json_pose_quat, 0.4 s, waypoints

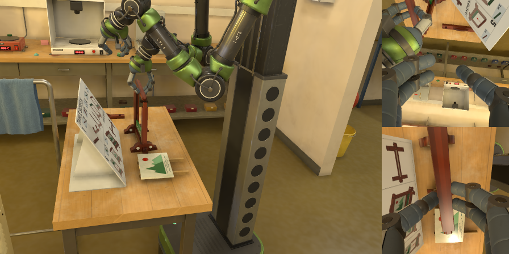R 349 -124 248, -9 -15 -99, -99 9 7, 12, tips 0 -15 144, 12 14 146, -12 14 146. L 458 -85 420, -15 -59 -79, 98 -19 -5, 26, tips 0 22 145, 12 -21 146, -12 -21 146. Base. Camera 704 1096 721, -39 -81 -45, -91 40 8
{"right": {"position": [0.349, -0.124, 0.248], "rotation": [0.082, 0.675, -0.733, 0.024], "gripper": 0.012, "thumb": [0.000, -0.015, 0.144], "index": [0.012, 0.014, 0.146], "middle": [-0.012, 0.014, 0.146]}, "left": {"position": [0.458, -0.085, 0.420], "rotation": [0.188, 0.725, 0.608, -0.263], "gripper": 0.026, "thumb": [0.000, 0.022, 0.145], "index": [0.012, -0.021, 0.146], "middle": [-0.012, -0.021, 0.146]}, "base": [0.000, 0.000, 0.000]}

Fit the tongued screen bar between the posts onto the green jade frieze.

{"right": {"position": [0.349, -0.124, 0.223], "rotation": [0.083, 0.674, -0.734, 0.027], "gripper": 0.000, "thumb": [0.000, 0.009, 0.133], "index": [0.012, -0.008, 0.135], "middle": [-0.012, -0.008, 0.135]}, "left": {"position": [0.456, -0.086, 0.421], "gripper": 0.027, "thumb": [0.000, 0.023, 0.146]}}
